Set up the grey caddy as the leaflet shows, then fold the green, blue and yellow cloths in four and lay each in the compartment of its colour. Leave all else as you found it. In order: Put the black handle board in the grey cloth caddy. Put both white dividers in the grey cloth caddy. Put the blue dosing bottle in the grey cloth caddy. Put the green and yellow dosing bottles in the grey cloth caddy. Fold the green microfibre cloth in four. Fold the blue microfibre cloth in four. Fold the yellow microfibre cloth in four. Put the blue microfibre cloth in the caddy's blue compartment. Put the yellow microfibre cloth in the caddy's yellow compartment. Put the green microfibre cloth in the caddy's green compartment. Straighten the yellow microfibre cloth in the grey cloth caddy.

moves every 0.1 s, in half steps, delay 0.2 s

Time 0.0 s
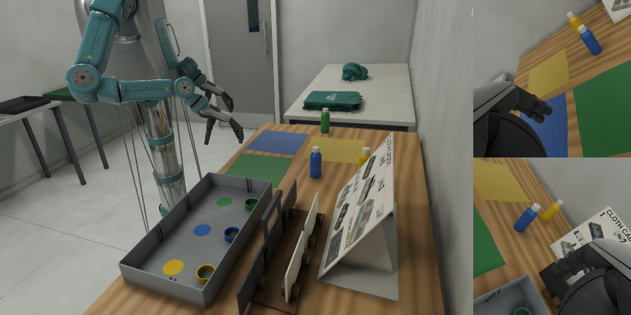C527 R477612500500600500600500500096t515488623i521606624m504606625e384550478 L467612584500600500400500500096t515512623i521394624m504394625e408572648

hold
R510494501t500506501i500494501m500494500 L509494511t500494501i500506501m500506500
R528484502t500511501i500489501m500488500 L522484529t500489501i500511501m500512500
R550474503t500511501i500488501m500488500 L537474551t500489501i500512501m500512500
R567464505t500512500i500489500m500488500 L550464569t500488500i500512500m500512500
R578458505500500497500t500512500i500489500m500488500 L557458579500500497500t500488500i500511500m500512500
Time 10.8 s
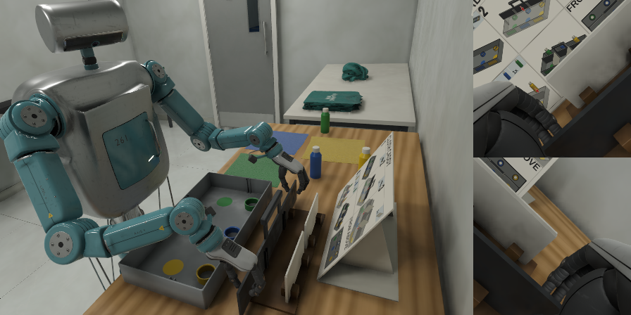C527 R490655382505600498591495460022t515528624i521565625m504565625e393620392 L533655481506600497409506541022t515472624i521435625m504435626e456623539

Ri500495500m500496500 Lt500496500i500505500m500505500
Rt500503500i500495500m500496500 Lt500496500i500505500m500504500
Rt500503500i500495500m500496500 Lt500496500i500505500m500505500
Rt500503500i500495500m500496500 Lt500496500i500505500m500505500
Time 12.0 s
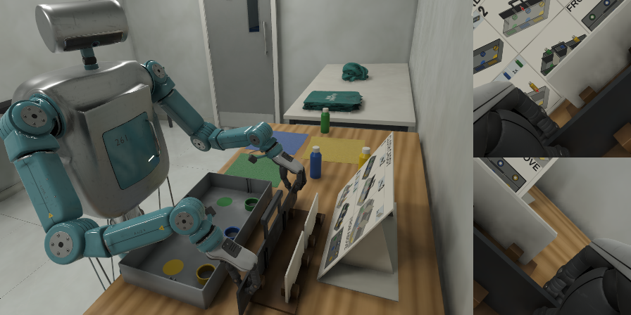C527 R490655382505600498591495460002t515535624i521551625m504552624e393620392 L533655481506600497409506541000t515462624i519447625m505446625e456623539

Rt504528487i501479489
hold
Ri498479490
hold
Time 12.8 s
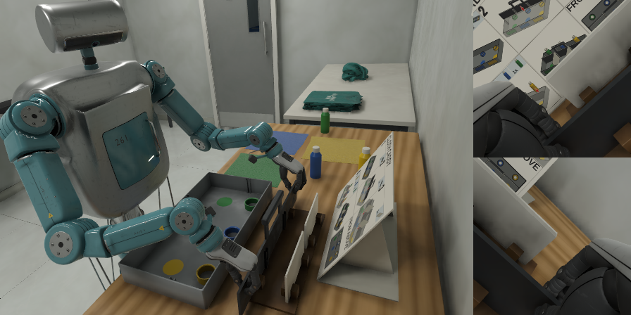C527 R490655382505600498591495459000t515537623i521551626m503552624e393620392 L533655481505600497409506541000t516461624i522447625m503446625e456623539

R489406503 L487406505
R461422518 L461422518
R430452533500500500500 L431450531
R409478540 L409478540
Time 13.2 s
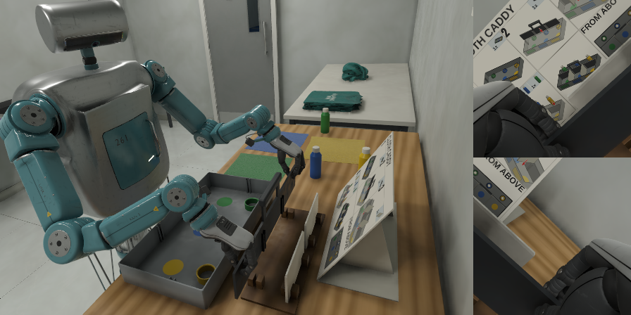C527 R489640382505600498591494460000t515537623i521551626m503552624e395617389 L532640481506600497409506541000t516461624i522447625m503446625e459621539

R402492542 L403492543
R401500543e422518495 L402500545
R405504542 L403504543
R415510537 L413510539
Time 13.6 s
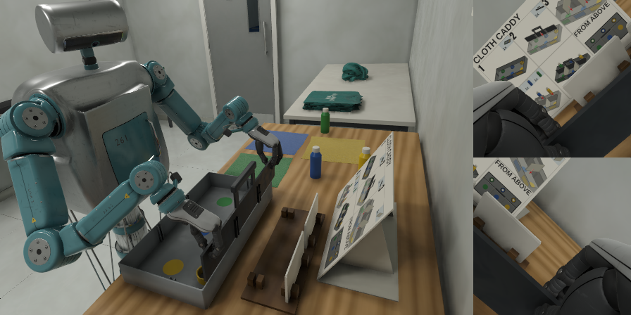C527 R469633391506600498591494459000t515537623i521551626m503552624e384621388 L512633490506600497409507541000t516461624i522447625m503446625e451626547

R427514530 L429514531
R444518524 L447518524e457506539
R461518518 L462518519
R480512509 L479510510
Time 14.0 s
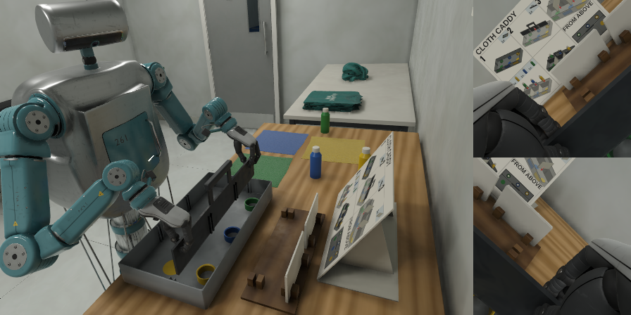C527 R452635399506600498591494459000t515537623i521551626m503552624e368624388 L495635497506600497409507541000t516461624i522447625m503446625e438630557

hold
L500500500
hold
R499500501 L500502500
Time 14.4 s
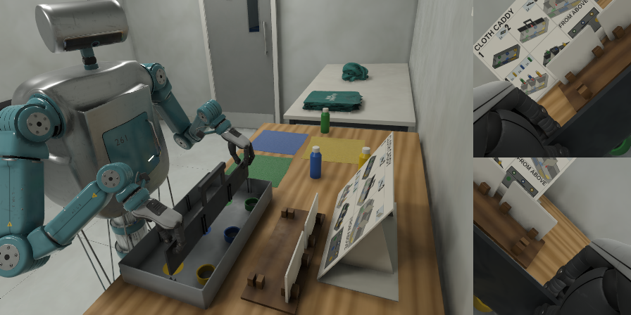C527 R448637400506600498591494459000t516537623i521551626m503552624e362624389 L491637499506600497409506541000t516461624i522447625m503446625e433630562

R497508500499500499500 L499508501
R497516500498498496500 L496516502498500496500
R497520500 L497520503
R499520501 L499520501
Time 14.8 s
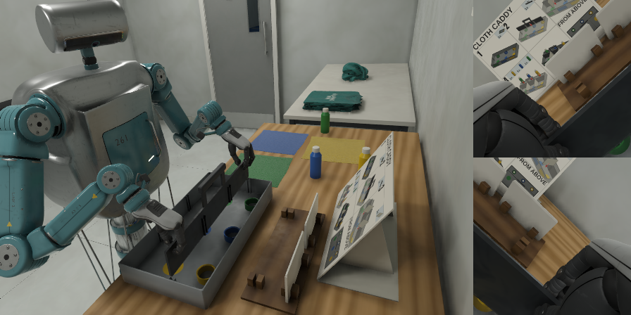C527 R448639400506600497591493460000t516537623i521551626m503552624e362625389 L491638499506600497409507541000t516461624i522447625m503446625e433630562

R500518500t502528488i497478489m502493497 L500518500
R500514500 L500516500
R500508500
L500502500t502471486i498520490m501512494
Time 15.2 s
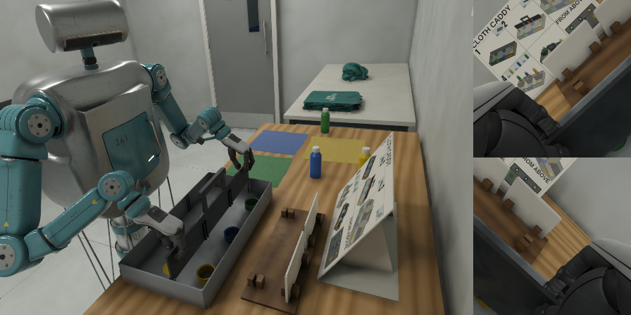C527 R448643401507600497591492460000t516537624i522551626m504552624e358625390 L491643499507600497409508541000t516461624i522447625m503446625e429630564

R500500500
hold
R499502499 L500502500
R499518499 L501520501
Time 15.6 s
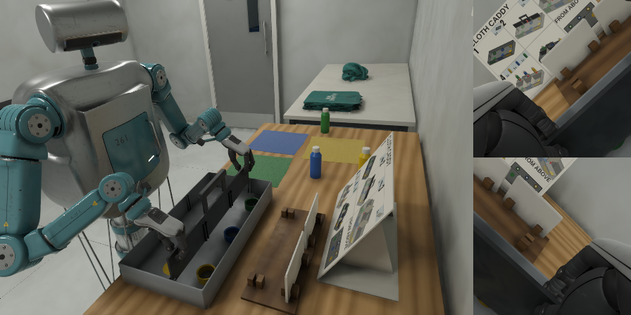C527 R448644401507600497591492460000t516537624i522551626m505552624e358625390 L491644499507600497409508541000t514461624i519447625m502446625e428630564

R499538499 L501538501
R500548500 L500548503
R500548500 L500548503
R500536500 L500538503
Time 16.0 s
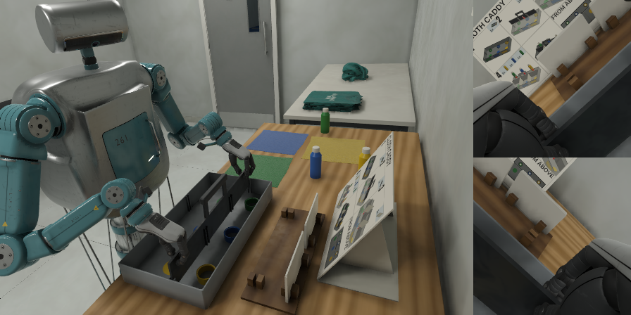C527 R448649401507600497591492460000t516537624i522551626m505552625e356625391 L491649499507600497409508541000t514461624i519447625m502446625e426630565

R499524499 L501526501
R500512500 L501514501
hold
hold
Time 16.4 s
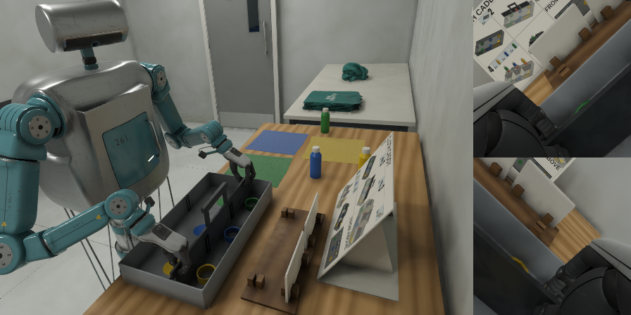C527 R448656401507600497591492460000t516537624i522551626m505552624e353626393 L491656499508600496409508541000t514462624i519447625m502447625e423631566

R500506500t500515494i498488495m500497498 Lt502485495i501510496m502507497
Rt500501500i500501500m500499500 Lt500499500i500500501m500501500
Rt500499500m500501500 Lt500501500i500499500m500499500
Rt500499500i500501500m500502500 Lt500501500i499498500m499498500
R500504500t500498500i500502500m500502500 Lt500501499i499498499m500498499
Rt500498500i500503500m500503500 Lt500502499i499497499m500497499
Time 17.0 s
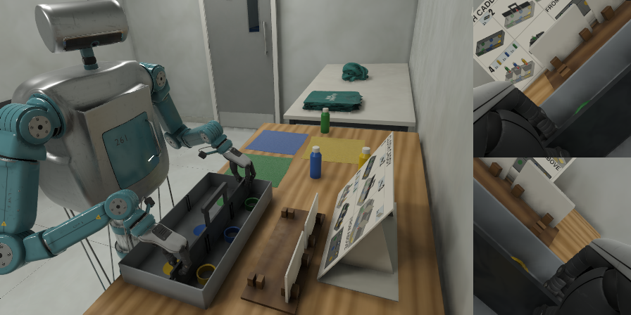C527 R448656401507600497591492460004t516535624i522553626m505553625e353626393 L491656499508600496409509541004t514464624i519446626m502446626e422631566

R500500500t500492499i500515500m500509500 Lt500508500i500492500m500491500
Rt499491500m499511500 Lt501510500i502490500m501490500
Rt499495500i499509499 Lt501506501m502492501
Rm499504501 Lt501502500
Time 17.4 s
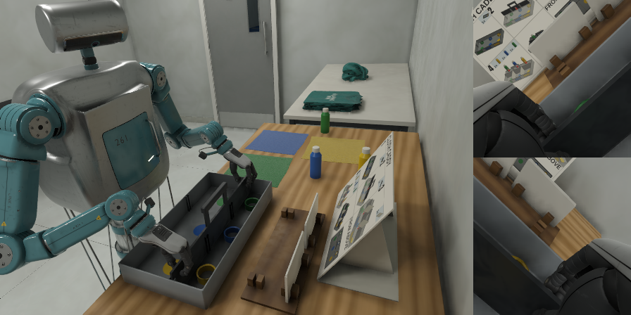C527 R448656401507600497591492460016t516530624i522562626m505560625e353626393 L491657499507600497409508541015t514469624i519440625m501439625e422631566

Ri500499500
Rt500501500 Lm501500500
R500488500 L500488500
R500466500 L500466500
R514444500 L510444490
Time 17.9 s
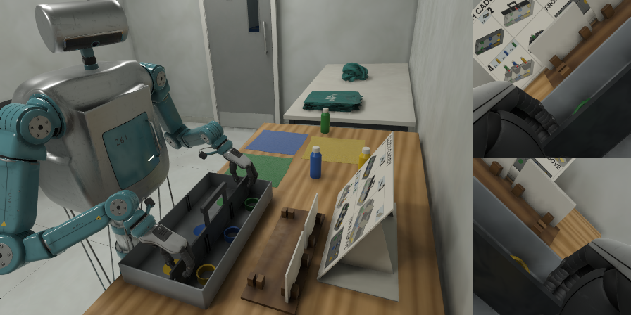C527 R448656401507600497591492460025t515527624i521566626m504566625e353626393 L491657499507600497409508541024t515473624i520434625m504434626e422631566

R537432499 L523430473
R561432500 L541432454
R579444498 L555444442501500501500
R592460499 L562462432
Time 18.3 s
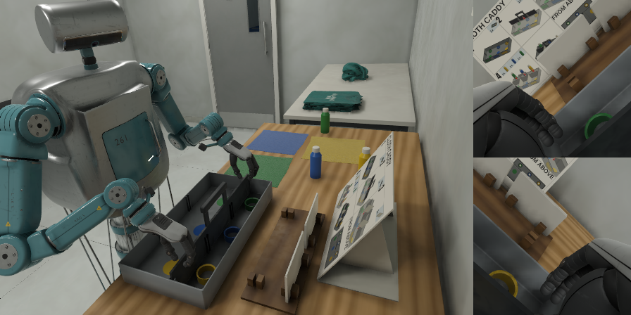C527 R451646401508600497591492460024t515527624i521566626m504566625e360626392 L493646497508600496409508541024t515473624i520434625m504434625e429631562

R599476500 L566476428
R602490500500502500500e595480510 L569488425
R603500499500502500500 L569500425500500500500e561468442
R602506497500500500500 L569508425e564458456
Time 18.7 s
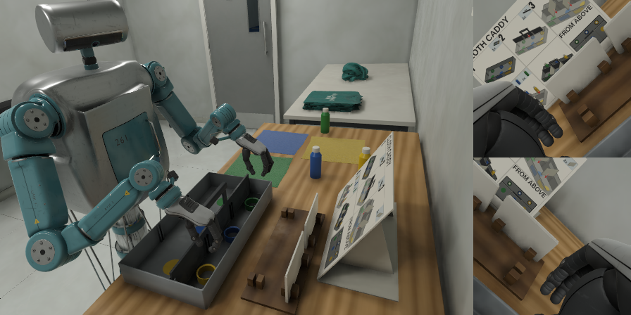C527 R470637401507600497591493460024t515527624i521566626m504566625e383625393 L506637483507600497409507541024t515473624i520434625m504434625e446629545

R602510500 L569510425e566452460
R602512500e575462517 L569512425497500500500e564448459
R602514500500500500500e575446500 L569514425e563438457
R599514498e574438501 L569514428e552436448
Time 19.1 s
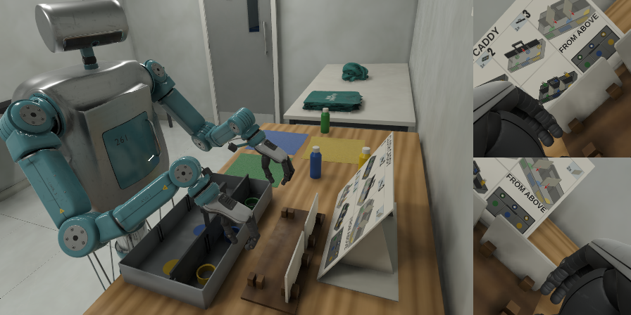C527 R492637400506600497591494460024t515527624i521566626m504566625e401619397 L521638467506600498409506541024t515473624i520434625m504434625e459620533

R595514496e570442519 L566512430500500500500e535442434
R579512498 L554510441
R558508497 L539508457
R534506499 L523506475
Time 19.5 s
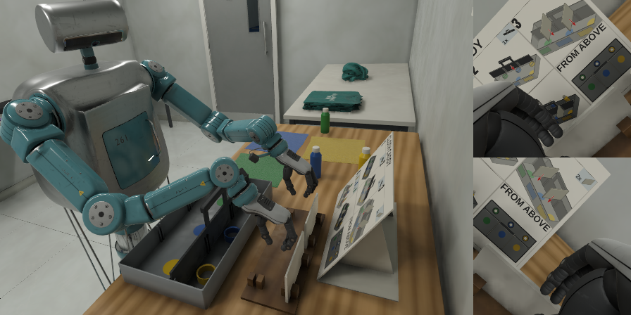C527 R513640400505600497591495460024t515527624i521566626m504566625e418606399 L536640451505600498409505541024t515473624i520434625m504434625e471607521

R514504500 L510504490
R503502500
hold
hold
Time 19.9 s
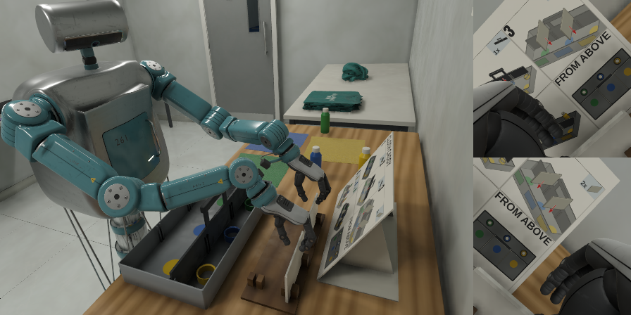C527 R522641400505600497591494460024t515527624i521566626m504566625e425600403 L541641445505600498409506541024t515473624i520434625m504434625e472601513

hold
R500518500501500501500 L501518501
R500536500 L501536501499500501500
R501544501 L501544499
R500540500 L501540499
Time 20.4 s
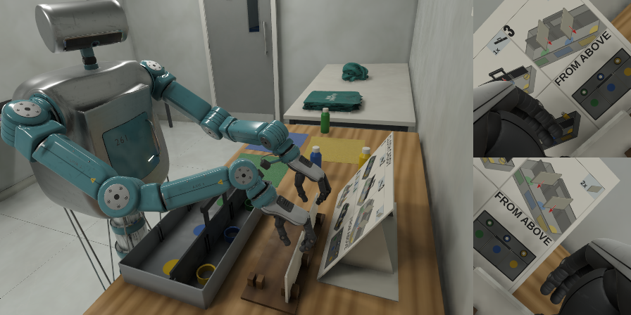C527 R522642400505600498591494460024t515527624i521566626m504566625e424601404 L542642445506600498409506541024t515473624i520434625m504434625e472601513

R500536500 L500536500
R500530500 L500530500
R500518500 L500518500
R500506500
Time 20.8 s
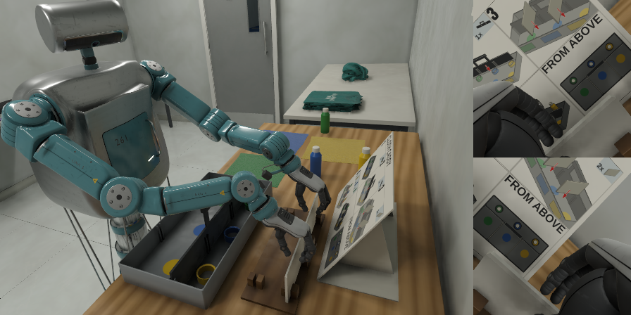C527 R522651400505600498591495460024t515527624i521566626m504566625e424602406 L542651445505600497409505541024t515473624i520434625m504434625e470602512

hold
hold
Rt500504501i500493500m500495500 Lt500496501i501503501m500505500
hold
Rt500505500i500493499m500494499 Lt500495500i500504500m500505500
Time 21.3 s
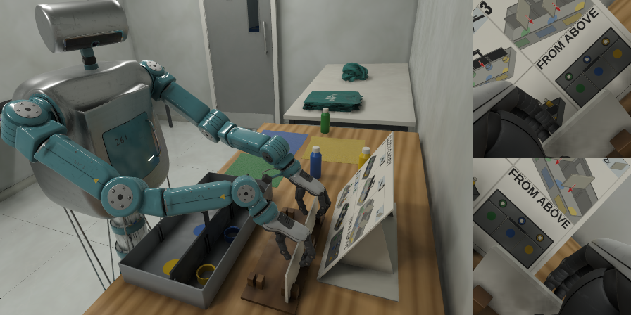C527 R522653400505600498591495460024t515527624i521566626m504566625e424602407 L542653445505600497409506541024t515473624i520434625m504434625e470603511

Rt500506500i500493500m500494500 Lt500494500i500506500m500506500
Rt500506500i500494500m500495500 Lt500494500i500506500m500505500
Rt500505500i500494500m500495500 Lt500495500i500506500m500506500
Rt500506500i500495500m500495500 Lt500494500i500507500m500506500
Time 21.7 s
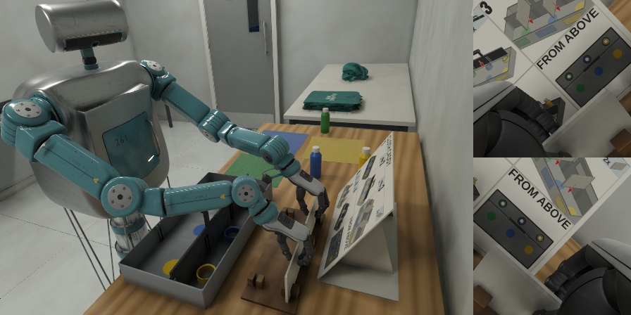C527 R522653400505600498591495460011t515533625i522558626m504559625e424602406 L542653445505600497409506541013t515467625i521439626m504440626e470603511

Rt500501499i499498499m500495500 Lt500494500i500506500m500506500
Rt500507498i499494498m500499499 Lt500494497i500504498m500502498
Rt502519493i498487495m500496497 Lt502482492i499510495m500505496
Rt503530486i498481491m500493495 Lt503471486i498517491m501509494
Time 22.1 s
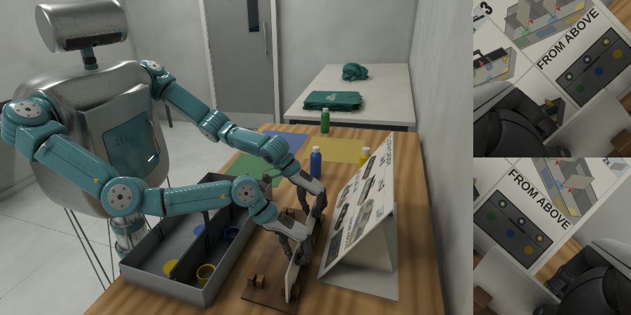C527 R522653400505600498591495460003t515536625i522554627m504554626e424602406 L542653445505600497409506541003t515463625i521445626m504445626e470603511

Rt504532485i498478489m500491495 Lt504469485i498519490m501510494
Lt504471486m501511495
Rm501491495 Li501519491
Li498518491
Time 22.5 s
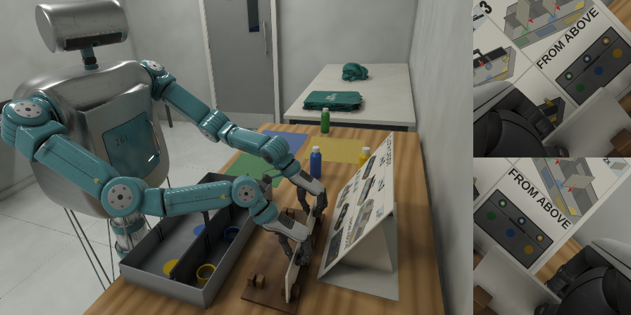C527 R522653400505600498591495460000t515538624i521553626m504554625e424602406 L542653445505600497409505541000t515461624i518446625m504446625e470603512

hold
hold
R500474500 L500474500
R499446501 L499448501500502500500
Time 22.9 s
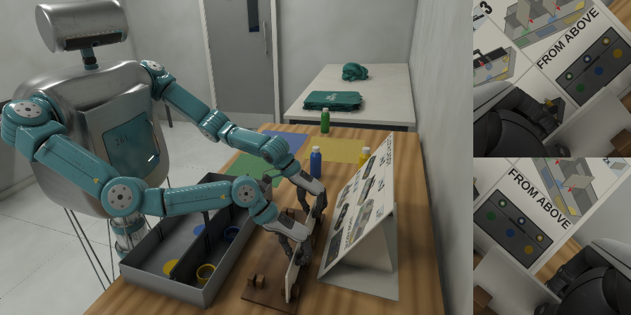C527 R522653400505600498591495460000t515538624i521552626m504553625e424602406 L542653445505600497409506541000t516461624i524447625m505446625e470603511

R489430500500488500500 L492430509500512500500
R479432499500476500500 L485432516500524500500
R472448498500468500500 L479448522500532500500
R467464499500464500500 L478464523500536500500
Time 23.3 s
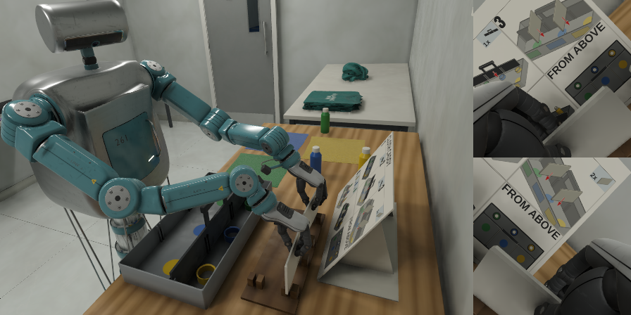C527 R522646400505600498592494461000t515538624i521552626m504553624e423602403 L542646445505600497409506542000t517462624i525447625m505446626e471602514

R466474501501462501500 L479474525500538500500
R466474501501462501500 L478476523500540500500
R468476502500462500500 L477476525499538501500e512494545
R468478502500462500500 L475476523499538501500
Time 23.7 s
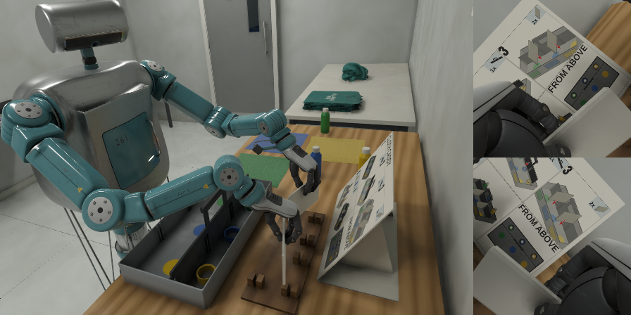C527 R515635400506600499599494487000t515538624i521552626m504553625e417604395 L537635450505600496424506565000t517462624i525447625m505446626e474604524

R466480504501462501500 L472480523501538501500
R465482505501462501500 L471484522501538501500
R463484509500462500500 L471484522500536500500
R462488511500462500500 L468486522499536501500
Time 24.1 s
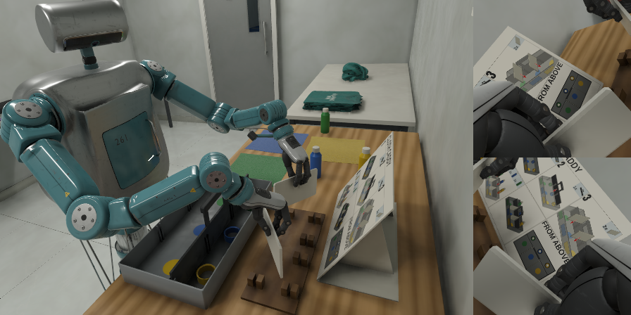C527 R507630401506600501599494516000t515538624i521552626m504553625e413603388 L531631455503600495446506584000t517462624i525447625m505446626e475603533

R461490512501462501500 L465490519499538501500
R459492514501464501500e482494478 L462494519501538501500t503470485i494518491m500511493
R461494515500464500500 L461494518501538501500
R461494515500462500500 L461494518500538500500
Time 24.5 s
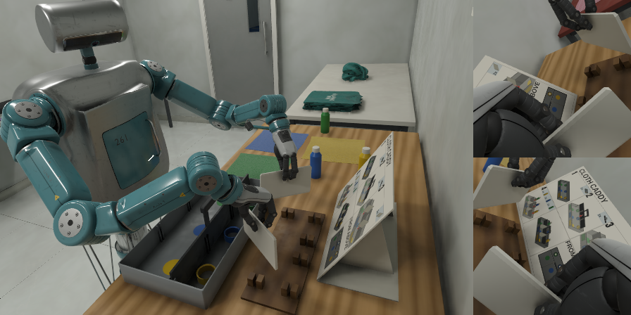C527 R500628403505600502592494540000t515538624i521552626m504553625e409603384 L525628459502600494468506594000t517462624i525447625m505446626e476603539

R461494518501462501500 L459494519500538500500
R457494519501462501500 L458496521500536500500
R452496521500462500500 L452496521500536500500
R445496525500462500500 L444496521501538501500
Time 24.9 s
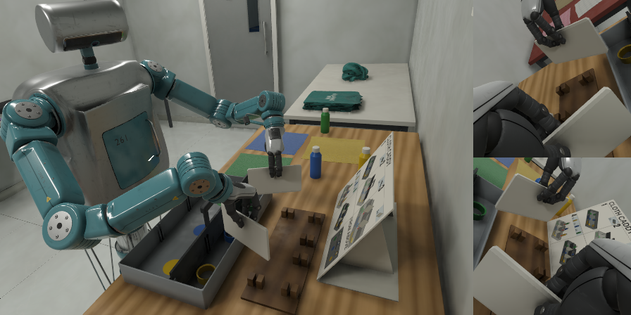C527 R491626407504600504575494566000t515538624i521552626m504554625e405602380 L515627464501600494499506600000t516461624i523447625m505446625e476603543

R432498537501464501500 L428496526501538501500
R420498546501466501500 L412498529501536501500
R411500553500472500500 L400500532501526501500
R405500556500482500500 L395500532499518501500
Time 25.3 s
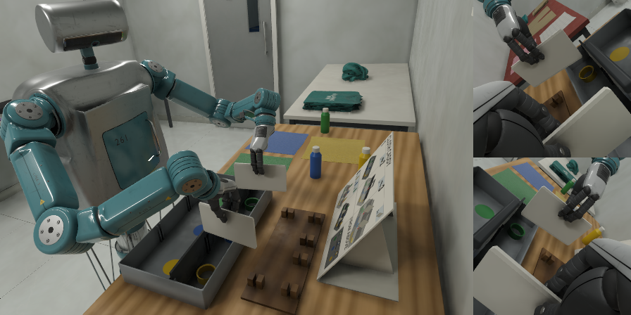C527 R478626413503600505553494584000t515538624i521552626m504554625e401604378 L503626468499600494527506596000t516461624i523447625m505446625e475604548

R402500556500492503500 L393500534
R404500558 L395502532
R411508559 L396508528
R419514559 L403514521
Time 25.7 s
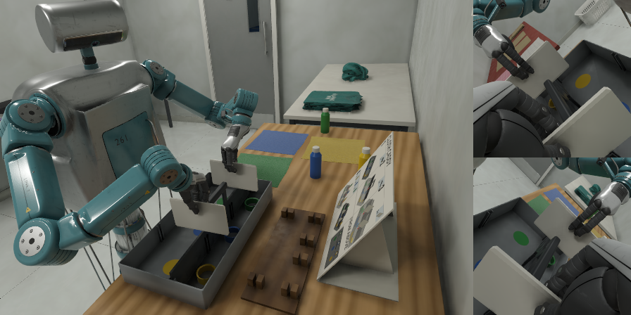C527 R458626424503600505540494591000t515538624i521552626m504554625e390608376 L481626475498600494541506591000t516461624i523447625m505446625e469609558

R439516547 L424516513501500501500
R461514532 L449514507
R482510516 L476510502
hold
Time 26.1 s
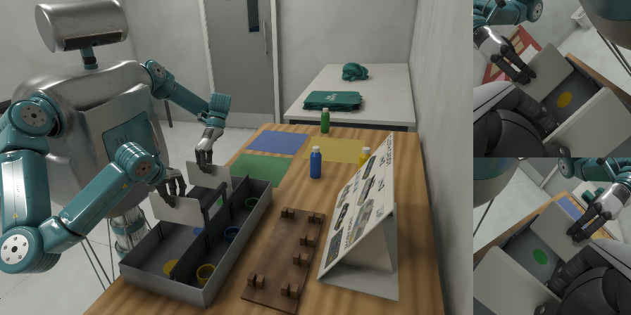C527 R441628436502600505541494591000t515538624i521552626m504554625e380612375 L461628480498600494540506591000t516461624i523447625m505446625e461613566

R500500500 L500500500
hold
R501500501 L499500499
R504510507503502500500 L500510494500498500500
R509520511504504501500 L498520490499496499500
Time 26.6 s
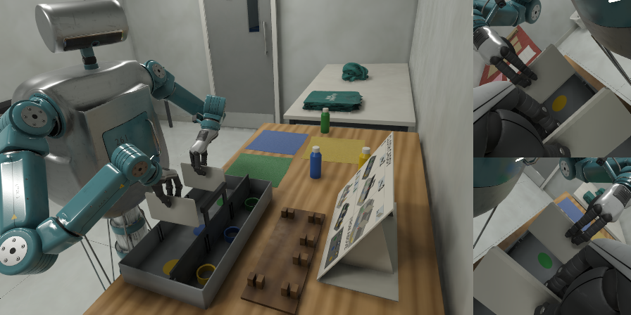C527 R439629438502600505541494591000t515538624i521552626m504554625e378613376 L458630481498600494540506591000t516461624i523447625m505446625e460614567

R507526510 L500526492
R506528506500502500500 L501528496
R504530501 L501528499
R503526500 L501526499
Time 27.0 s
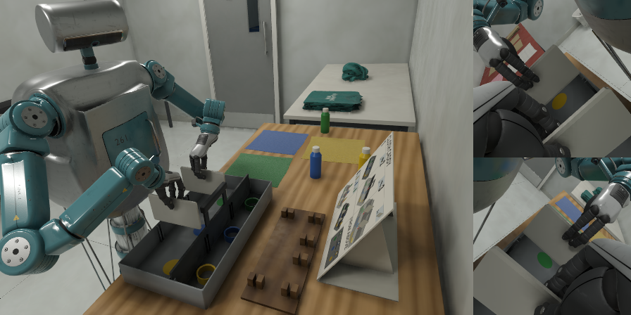C527 R440633440501600507542493590000t515538624i521552626m504554625e378614378 L458633479499600494539506592000t516461624i523447625m505446625e458615567

R501522499 L501524499
R500522500 L501522499
R500522500 L500520500
R500518500 L500516500
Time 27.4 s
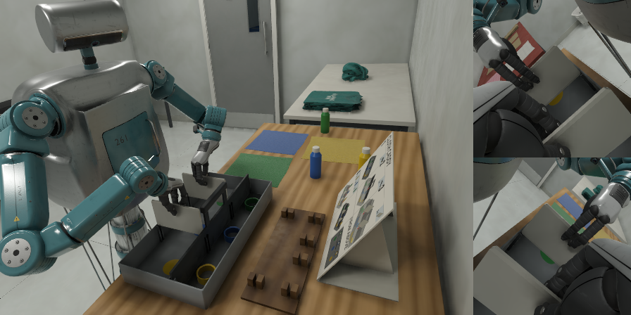C527 R441639440502600507543493590000t515538624i521552626m504554625e376616379 L458639479499600494539506592000t516461624i523447625m505446625e456616568

R500510500 L500510500t504470485m500511494
hold
hold
hold
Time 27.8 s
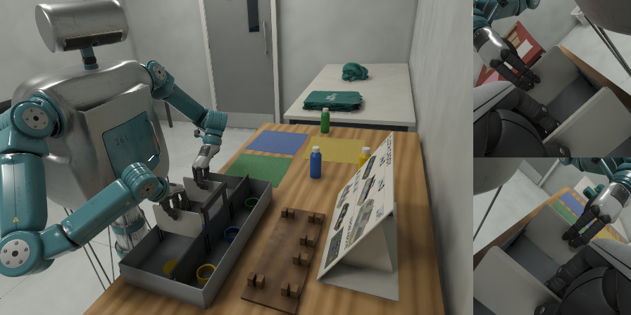C527 R441642440502600507543493590000t515538624i521552626m504554625e374617379 L458643479499600494539506592000t516461624i523447625m504446625e454617568

R500518500 L500518500e487510499
R500538500 L500538500
R500546500 L500546500
R500544500e485514513 L500546500
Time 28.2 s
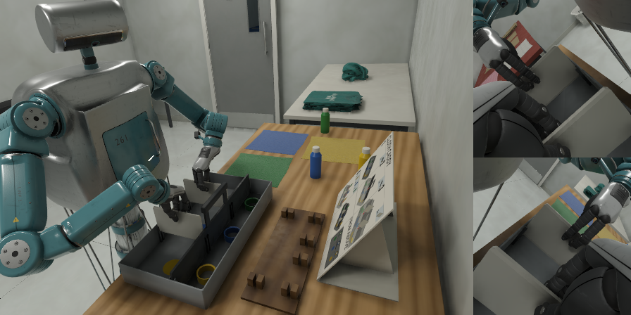C527 R441645440501600507543493590000t515538624i521552626m504554625e374617380 L458645479498600494539506592000t516461624i523447625m504446625e453618568

R500534500 L500536500
R500522500 L500524500
R500510500 L500510500
hold
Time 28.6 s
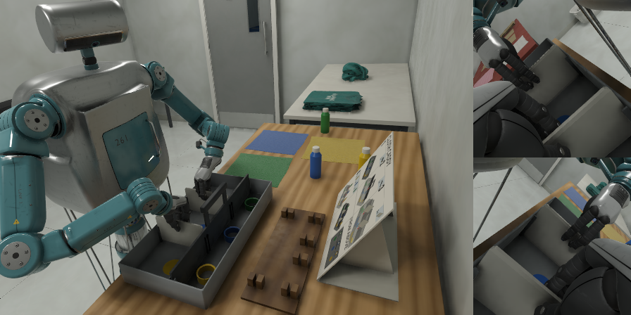C527 R441653440501600507543493590000t515538624i521552626m504554625e371620382 L458654479498600494539506592000t516461624i523447625m504446625e450620569

Li496520490m501512494
hold
Rt502524490i498483492m501494497 L500504500t503477490i497515493m501509496
Rt501508497i499494498m500498499 Lt501492497i500505498m500503498
Rt500499500i500501500m500501500 Lt500501500i502500500m500499500
Rt500499500i499501500 Lt501501500i502499500
Rt500499500i500502500m500502500 Lt501501500i501498500m500498500
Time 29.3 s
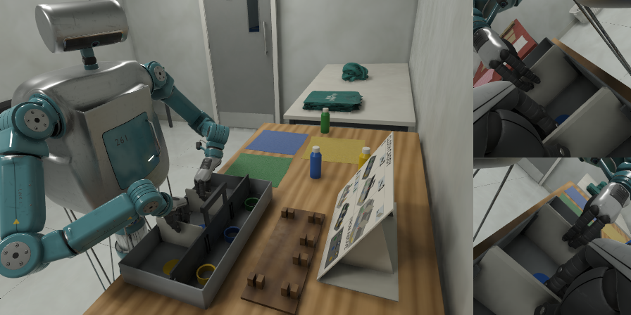C527 R441654440502600507543493590001t515537624i522553626m504554625e370620382 L458654479499600494539506592001t516462624i522446625m504446625e449620569

Rt500498500i500502500m500502500 Lt500501500i500498500m500498500
Rt500495500i500509500m500506500 Lt500505500i500494500m500494500
Rt500490499i500513499m500511500 Lt499511500i499489500m500489500
Rt500492499 L500498500t499515500i499484500m500486500
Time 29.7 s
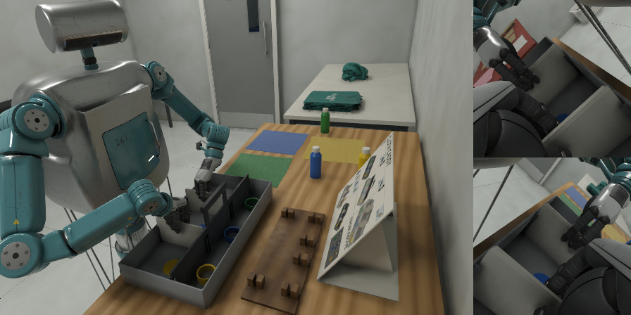C527 R441654440502600507543493590006t515535625i521555626m504556625e370620382 L458655479499600494539506592005t516464624i524444625m504443625e449620569

Rt500495500i500506500 Lt499516500i498483500m500485500
Lm500488500
hold
hold
